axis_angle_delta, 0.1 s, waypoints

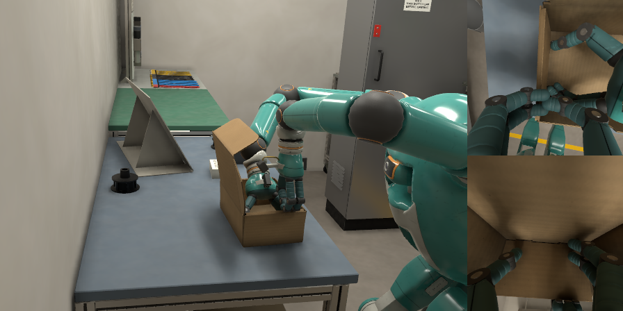R 494 77 30, -13 75 -65, -96 -26 -10, 71, tips 0 -45 145, 12 43 146, -12 44 146. L 456 87 85, -2 8 -100, 20 -98 -9, 0, tips 0 5 128, 12 -2 129, -12 -2 129. Base. Camera 696 1137 566, -9 -95 -31, -100 8 5

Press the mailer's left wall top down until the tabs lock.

right position: -0.2 0.2 -1.1; rotation: -0.64 -0.73 -0.24 1.1; gripper: 7.5; thumb: 0.0 -0.1 0.0; index: 0.0 1.1 0.2; middle: 0.0 0.0 0.0
left position: 0.0 0.2 -2.0; rotation: -0.53 0.85 0.01 0.3; thumb: 0.0 0.2 0.1; index: 0.0 -0.1 0.1; middle: 0.0 -0.1 0.1
base: 0.0 0.0 0.0
